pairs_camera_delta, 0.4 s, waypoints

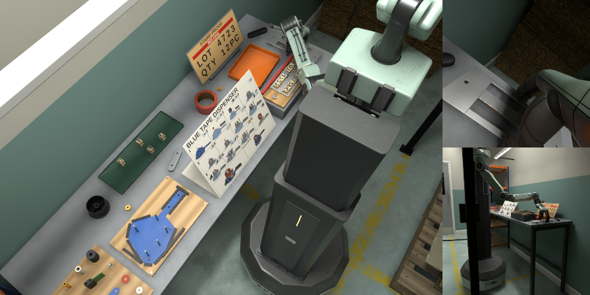R 352 -493 1914, 2 50 86, 57 -71 40, 87, tips 20 5 149, 31 111 150, 8 110 150, -14 49 74. Base. Camera 2296, -2 -50 -87

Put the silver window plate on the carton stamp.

position x=+0 y=-1 z=-2 grip=-15 thumb thumb_x=+0 thumb_y=+18 thumb_z=+0 index index_x=+0 index_y=-5 index_z=+1 middle middle_x=+0 middle_y=-12 middle_z=-1 ring ring_x=+0 ring_y=+1 ring_z=-4
